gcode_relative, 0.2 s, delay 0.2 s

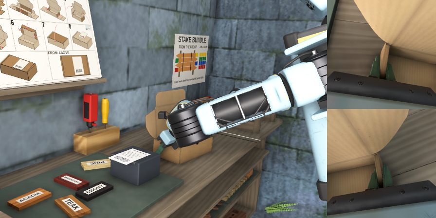R 579 -99 28, 61 -6 -79, -9 -100 1, 9. L 599 110 21, 61 -6 -79, -9 -100 1, 9. Base. Camera -93 1075 466, 57 -79 -23, -81 -59 6

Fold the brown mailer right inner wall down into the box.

T1 G91 G1 X0.0 Y-0.2 Z-4.5 A0.0 B0.0 C0.0 S8.8
T2 G91 G1 X0.0 Y0.0 Z0.0 A0.0 B0.0 C0.0 S0.0
